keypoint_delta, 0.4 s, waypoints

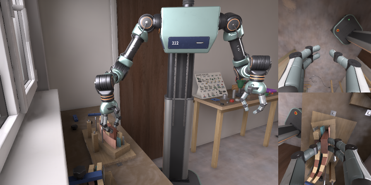R -132 377 775, 8 99 8, -74 12 -66, 12, tips 0 -15 145, 12 15 146, -12 14 147. L 566 303 825, 0 100 0, -61 -1 80, 23, tips 0 21 145, 12 -19 146, -12 -19 146. Base. Camera 1320, 0 25 97, 100 1 0

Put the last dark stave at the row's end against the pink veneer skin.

R494517492499500499516499515t500514495i500487495m500486494 L500500500497500503503500496t500501500i500500500m500500500
